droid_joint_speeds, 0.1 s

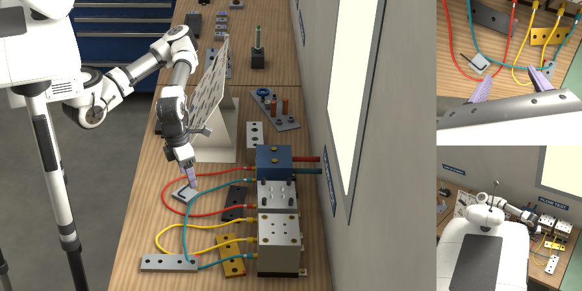R joints -23 107 78 137 81 84 -120, 478 -262 168, 15 -11 -98, 4 -99 11, 76. Torso joints 663. Base. Camera 157 -1522 1230, 25 77 -59, 95 -32 -1

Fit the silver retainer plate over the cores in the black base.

[0.89, -0.16, 0.53, -0.45, 0.03, -0.08, 0.25, 0.31, 0.015, 0.000, 0.000, 0.00]
